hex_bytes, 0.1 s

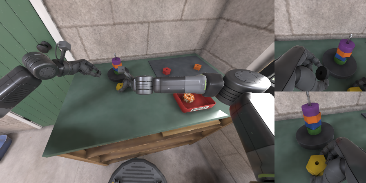R -94 387 384, -65 75 11, 17 0 99, 32, tips 15 14 125, 15 77 126, 6 43 74, -10 40 66, -21 39 60. L -219 307 411, 64 74 20, 30 0 -95, 18, tips 16 -24 124, 15 -69 125, 6 -45 63, -10 -43 56, -22 -42 51. Base. Head 2 39. Camera 404, 0 75 66, 100 0 0

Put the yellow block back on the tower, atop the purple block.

800800800800800800AF98007C7800800819800800800800800800800800800800800800800800800800F81800800800800800800800800800800800800800800800800800800800800
